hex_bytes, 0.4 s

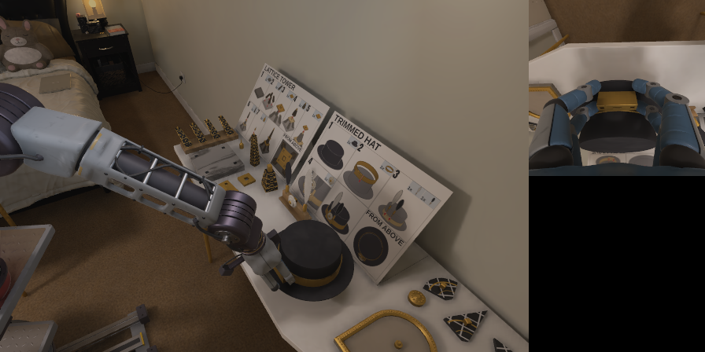R 20 668 438, 32 93 18, -49 0 87, 43, tips 18 -30 146, 18 30 146, -18 35 147, -18 -35 147. Base. Camera 764, 0 65 76, 100 1 0

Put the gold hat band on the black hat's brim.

8118018227F481E80BA2D8007E180080081780380080C8068007F3806800800800
